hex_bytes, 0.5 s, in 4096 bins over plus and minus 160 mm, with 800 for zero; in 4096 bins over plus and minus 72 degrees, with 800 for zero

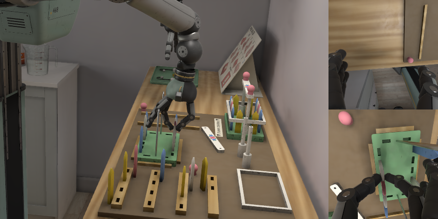R 66 516 1380, -11 99 -1, -99 -11 8, 5, tips 0 -13 144, 23 78 145, 0 10 146, -23 78 145. L 58 403 1909, 0 100 0, -24 0 -97, 126, tips 0 76 145, 23 -74 147, 0 -74 147, -23 -74 147. Base. Camera 631, 2 32 95, 100 -7 0

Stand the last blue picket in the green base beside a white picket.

90F87A4807FF831821CBC80078C80280091A74B80088580080090F74F800800800800800800000800800800800800800800800800800800800800800800
